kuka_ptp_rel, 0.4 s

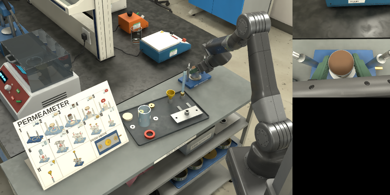R joints -14 49 77 53 22 110, 694 184 68, 52 44 -73, 64 -76 0, 49. Torso joints 478. Base. Camera -779 572 1140, 76 -6 -65, -7 -100 1

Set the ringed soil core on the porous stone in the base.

PTP_REL {A1 -0.28, A2 0.07, A3 -0.01, A4 -1.26, A5 -0.39, A6 1.03}
GRIP(64.2)
